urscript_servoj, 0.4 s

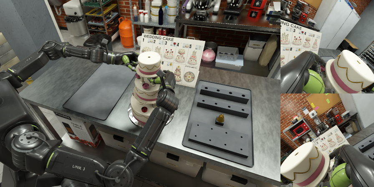R joints 65 57 -39 79 111 -51 38, 611 -277 306, 13 93 -34, 99 -13 2, 39, tips 15 10 124, 15 83 126, 6 43 74, -10 40 66, -21 39 60. L joints 99 12 -91 81 43 -32 135, 611 -174 309, 15 -92 -35, -99 -15 -2, 37, tips 14 -11 124, 15 -83 125, 6 -44 72, -10 -40 65, -21 -39 59. Torso joints 443. Base. Camera 145 -713 826, 45 55 -70, 73 -68 -7
servoj([1.1411, 1.0008, -0.6839, 1.3761, 1.9399, -0.8988, 0.6632]) # right
rq_move(153) # right
set_thumb([0.015, 0.010, 0.124]) # right
set_index([0.015, 0.083, 0.126]) # right
set_middle([0.006, 0.043, 0.074]) # right
set_ring([-0.010, 0.040, 0.066]) # right
set_little([-0.021, 0.039, 0.060]) # right
servoj([1.7279, 0.2044, -1.5910, 1.4079, 0.7506, -0.5555, 2.3623]) # left
rq_move(156) # left
set_thumb([0.014, -0.011, 0.124]) # left
set_index([0.015, -0.083, 0.125]) # left
set_middle([0.006, -0.044, 0.072]) # left
set_ring([-0.010, -0.040, 0.065]) # left
set_little([-0.021, -0.039, 0.059]) # left
set_torso([0.443])
set_base([0.000, 0.000, 0.0000])

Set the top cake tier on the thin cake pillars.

servoj([1.1425, 0.9940, -0.6919, 1.3809, 1.9233, -0.8840, 0.6799]) # right
rq_move(155) # right
set_thumb([0.015, 0.010, 0.125]) # right
set_index([0.016, 0.083, 0.125]) # right
set_middle([0.006, 0.043, 0.073]) # right
set_ring([-0.010, 0.041, 0.065]) # right
servoj([1.7260, 0.2129, -1.5984, 1.3991, 0.7704, -0.5314, 2.3395]) # left
rq_move(158) # left
set_thumb([0.015, -0.011, 0.124]) # left
set_index([0.015, -0.082, 0.125]) # left
set_middle([0.006, -0.044, 0.073]) # left
set_base([0.000, 0.000, -0.0001])
